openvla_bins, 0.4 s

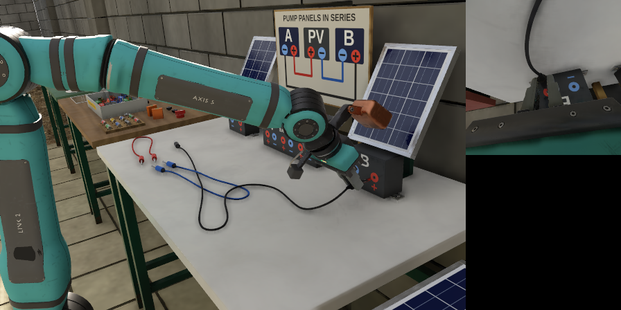R 267 60 917, 59 61 53, -48 -27 84, 15. Camera 459, -10 -93 -35

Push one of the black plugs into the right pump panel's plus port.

135 125 132 127 127 130 0
